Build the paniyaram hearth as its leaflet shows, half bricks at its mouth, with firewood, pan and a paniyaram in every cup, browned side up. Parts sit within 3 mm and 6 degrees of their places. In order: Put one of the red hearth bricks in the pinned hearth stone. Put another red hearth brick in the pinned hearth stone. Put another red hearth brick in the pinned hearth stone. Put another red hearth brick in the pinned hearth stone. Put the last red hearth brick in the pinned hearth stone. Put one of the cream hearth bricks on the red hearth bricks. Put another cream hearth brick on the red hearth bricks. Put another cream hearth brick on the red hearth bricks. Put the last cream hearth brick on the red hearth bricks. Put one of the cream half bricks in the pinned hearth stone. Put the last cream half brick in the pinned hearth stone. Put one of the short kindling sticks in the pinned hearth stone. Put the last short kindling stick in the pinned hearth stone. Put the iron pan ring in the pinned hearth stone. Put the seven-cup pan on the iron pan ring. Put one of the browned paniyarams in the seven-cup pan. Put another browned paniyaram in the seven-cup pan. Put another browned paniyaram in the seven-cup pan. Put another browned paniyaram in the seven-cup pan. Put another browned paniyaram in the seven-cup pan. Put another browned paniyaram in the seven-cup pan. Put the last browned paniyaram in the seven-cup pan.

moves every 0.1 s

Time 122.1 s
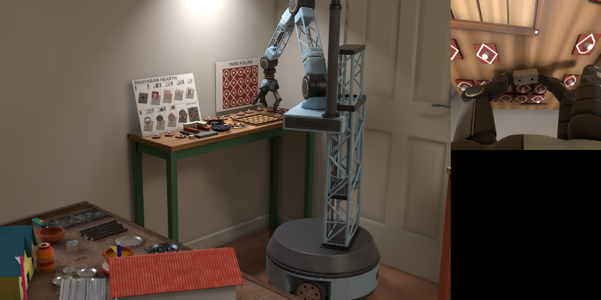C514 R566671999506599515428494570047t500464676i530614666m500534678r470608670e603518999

R488518494e489507508
R499517498499500501500
R500513499
R500507500
R500503500
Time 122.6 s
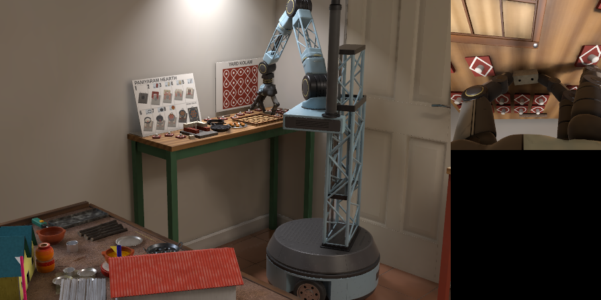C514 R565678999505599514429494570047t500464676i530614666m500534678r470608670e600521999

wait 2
Rt500502499m500497499
Rt500499500m500499500
Rm500501500
Rt500499500
Rt500499500m500501500
Rt500499500m500502500
Rt500496500m500504500
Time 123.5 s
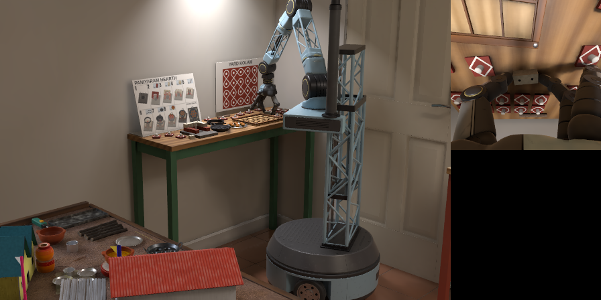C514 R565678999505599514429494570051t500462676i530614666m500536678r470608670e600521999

hold
Rt500498500i500503498r500505497
Rt500499500i500506495r500510492
Rr500512491
Ri500508493r500509492
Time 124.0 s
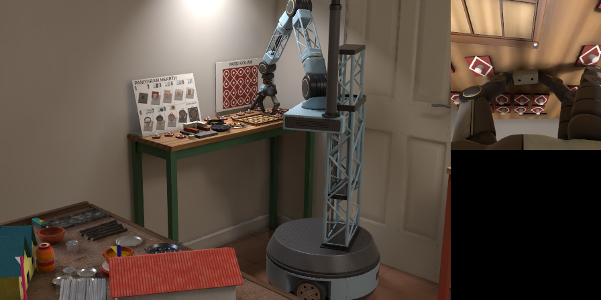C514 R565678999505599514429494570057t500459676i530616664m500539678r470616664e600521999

R500493500i500508493r500508493
R500481500i500508493r500505496
R500478500500492500500t500503500i500506495m500496500r500504497
R500486500499479501500t500507500m500493500
R502497500497468501500t500510500m500489500
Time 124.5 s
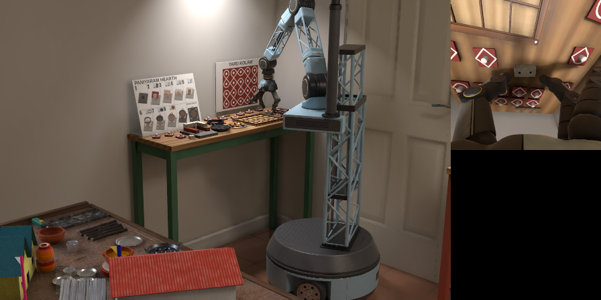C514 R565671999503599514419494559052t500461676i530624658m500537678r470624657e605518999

R502500501496462501500t500501500m500498500
R501500501496460501500t500504499i500498501m500494498r500497502
R500500501496459501500t500502500i500500499m500498500r500500499
R500500501496458501500t500505500i500501499m500495500r500501499e538514516
R500500502496457501500
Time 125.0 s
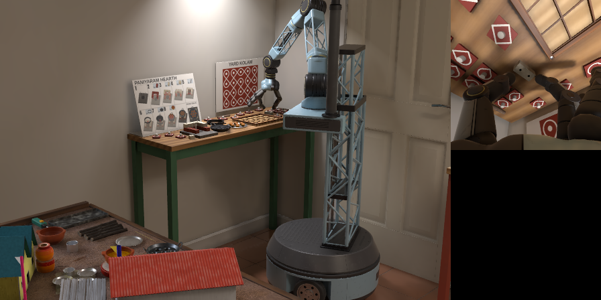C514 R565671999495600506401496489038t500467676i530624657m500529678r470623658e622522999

R501500502496456500500t500504500m500497500
R500500501497456499500i500498502m500496499r500498502
R499500500498460498500t500500501i500499501m500499500r500500501
R500500501498469498500t500501500m500499500
R500500501498479499500i500501499m500501500e510511509
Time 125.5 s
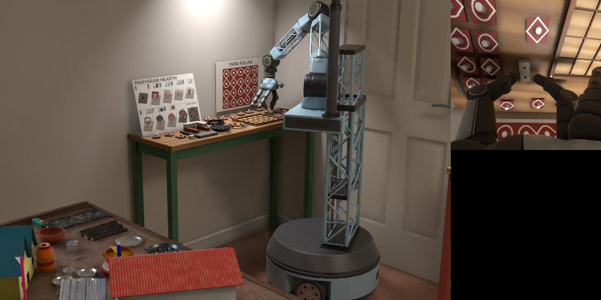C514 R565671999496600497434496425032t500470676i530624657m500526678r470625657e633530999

R500500500499489499500
hold
Rt500501500r500501499
hold
hold
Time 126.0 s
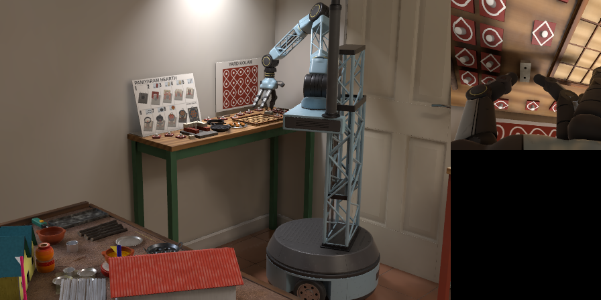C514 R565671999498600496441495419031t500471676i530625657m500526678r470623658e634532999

Rr500502498
hold
hold
R500508499
R501515499
R501518500
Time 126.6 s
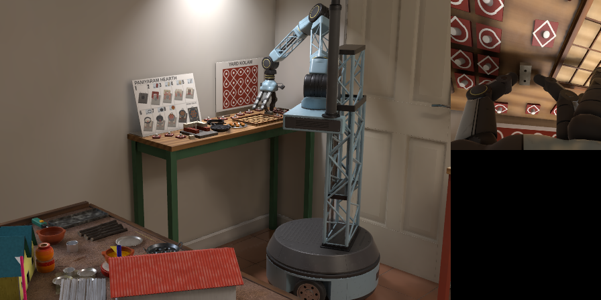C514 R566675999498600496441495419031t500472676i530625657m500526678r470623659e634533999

R500515500t500502500m500499500r500502498
R500509499t500505500m500496500
hold
R501500500t500505500m500496500
R500500500t500505500m500496500
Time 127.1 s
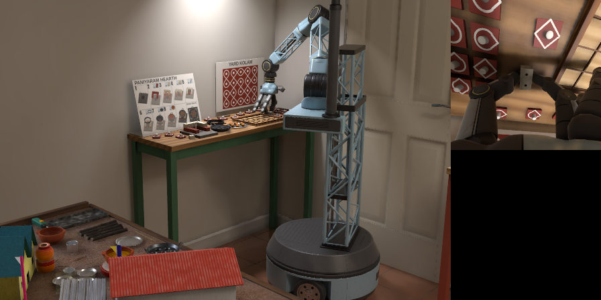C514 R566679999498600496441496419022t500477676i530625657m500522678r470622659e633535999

Rt500505500m500496500
Rt500501499i500499501m500498499r500502498
Rt500503498i500493506m500495498r500499501
Rr500496503
Rt500505499i500493506m500494499r500495504
Ri500492506r500495504
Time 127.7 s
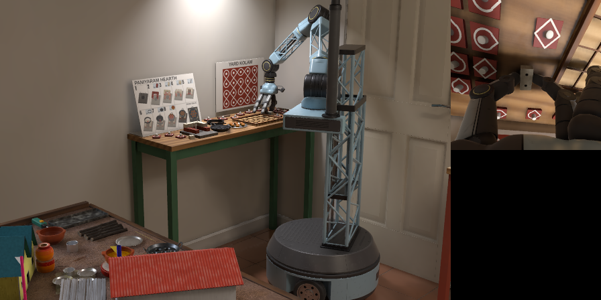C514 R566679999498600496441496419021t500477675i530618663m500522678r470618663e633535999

Ri500492506r500493505
Rt500504499i500493505m500494498
Ri500494504
Rr500496503
Ri500497502r500495503
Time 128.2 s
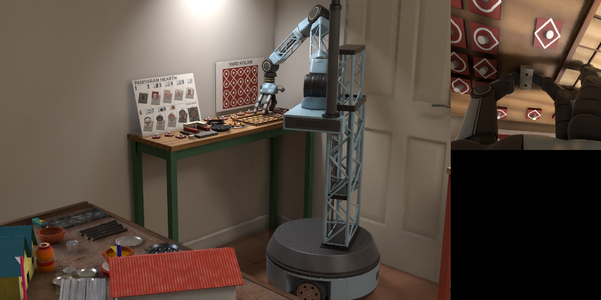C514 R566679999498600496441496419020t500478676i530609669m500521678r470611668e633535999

R500499500i500497502r500496502
R498490498
R494480493r500498501
R482481478500501500500
R469489463500502500500e484484487
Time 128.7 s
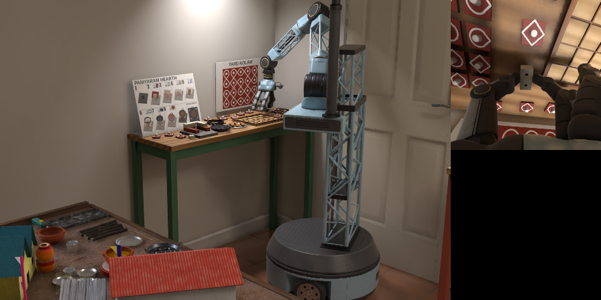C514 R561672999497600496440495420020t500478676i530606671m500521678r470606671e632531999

R460494455500502500500e478485487
R459493452e474484486
R459493451500502500500e473485485
R458494450
R458494451499502500500
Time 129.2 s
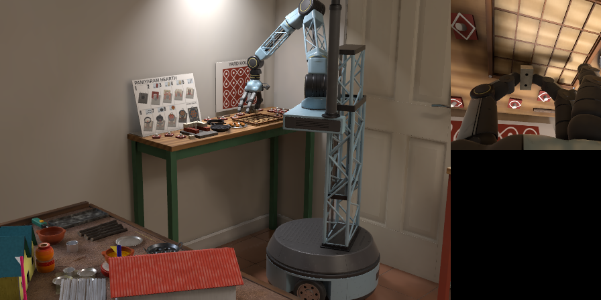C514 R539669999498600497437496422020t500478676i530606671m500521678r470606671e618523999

R458493451
R458493451499501501500
R458493451499502501500
R458493451e471494488
R458494451500501500500e471496488
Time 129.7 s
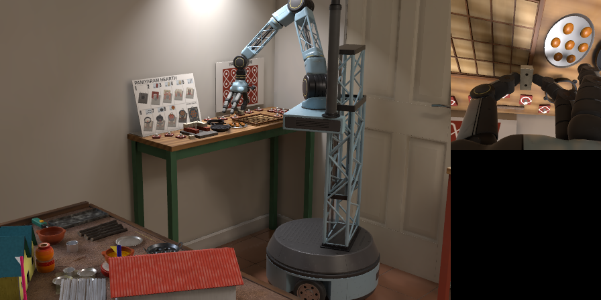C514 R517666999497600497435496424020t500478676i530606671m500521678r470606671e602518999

R459494451500502500500e470497487
R459494451e470498487
R458493451499502500500e469499487
R458494452e469501487
R458494452500501501500e469502487
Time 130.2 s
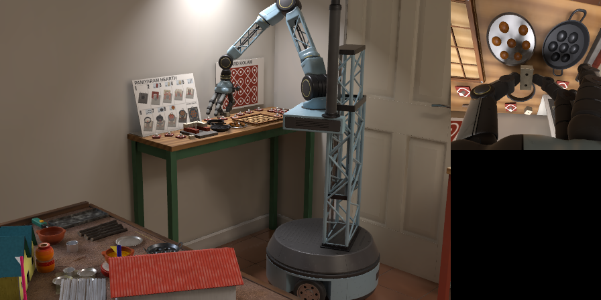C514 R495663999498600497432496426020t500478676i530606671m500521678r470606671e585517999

R458494451500502501500e469503487
R458493451e468504487
R458493451500502500500e467506486
R458494451e467506485
R458494451499501501500e466508485
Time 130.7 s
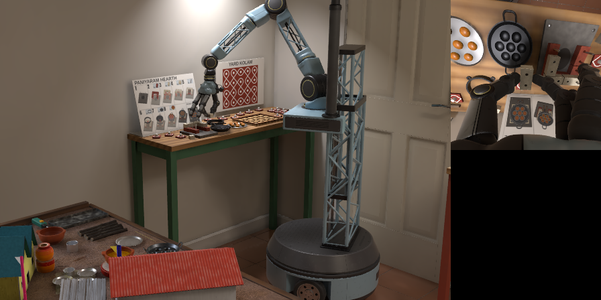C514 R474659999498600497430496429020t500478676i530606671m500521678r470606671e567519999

R458494452499502501500e466509484
R459494453e466511483
R460498453500502501500e466514483
R464503457
R477514473
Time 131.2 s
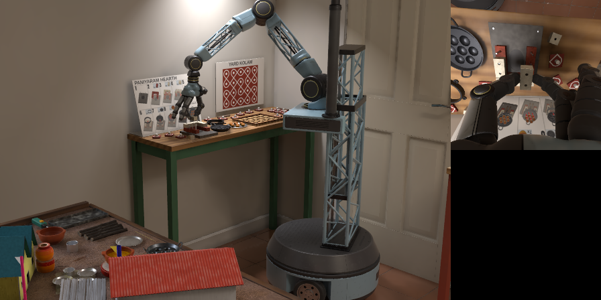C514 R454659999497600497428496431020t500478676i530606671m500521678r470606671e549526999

R491521489
R500517499
hold
hold
hold
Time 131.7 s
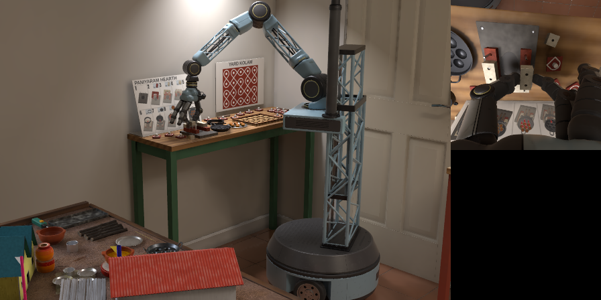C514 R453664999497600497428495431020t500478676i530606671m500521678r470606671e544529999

R500500501
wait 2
R501500500500499501500
R502501500499499502500
hold
R501502501
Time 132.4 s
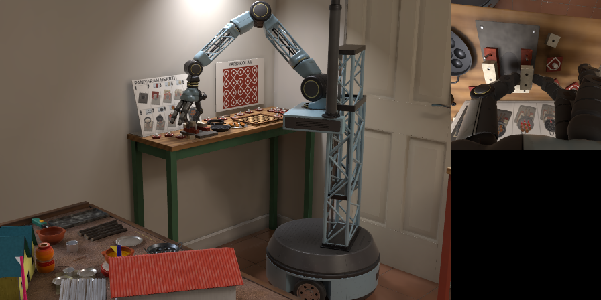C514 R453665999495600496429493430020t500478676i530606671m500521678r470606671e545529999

R500503500
R500504500
hold
hold
hold
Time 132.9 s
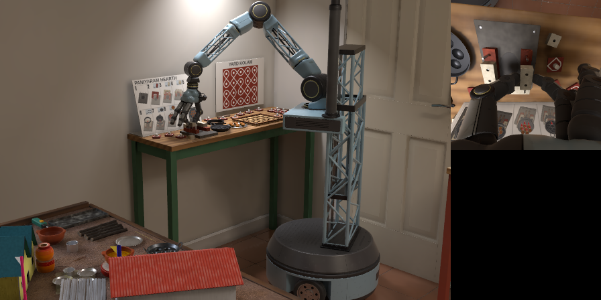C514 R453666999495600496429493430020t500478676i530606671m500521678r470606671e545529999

hold
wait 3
R501503500501500500500
R501506500
R500508499
R500507499501500500500
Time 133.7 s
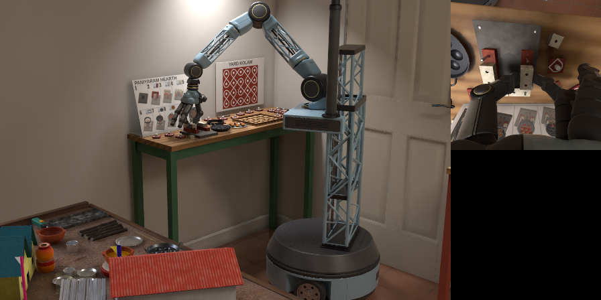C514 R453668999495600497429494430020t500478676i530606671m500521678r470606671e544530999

R500504499
hold
R500500501
hold
Rt500503499m500495499
